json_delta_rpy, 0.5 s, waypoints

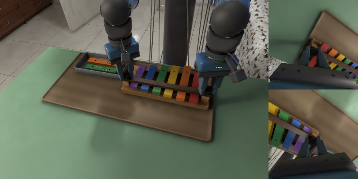R 474 -196 83, 0 0 -100, 50 -87 0, 26. L 526 66 84, 0 0 -100, 15 -99 0, 26. Base. Camera 938 -67 515, -67 -15 -73, -14 99 -8

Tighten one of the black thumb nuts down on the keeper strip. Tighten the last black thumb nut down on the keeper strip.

{"right": {"position": {"x": -0.2, "y": 0.3, "z": 0.0}, "rotation": {"roll": -0.1, "pitch": -0.3, "yaw": 52.6}, "grip": 0.43}, "left": {"position": {"x": 0.3, "y": -0.1, "z": 0.2}, "rotation": {"roll": 0.0, "pitch": 0.0, "yaw": 52.2}, "grip": 0.43}}
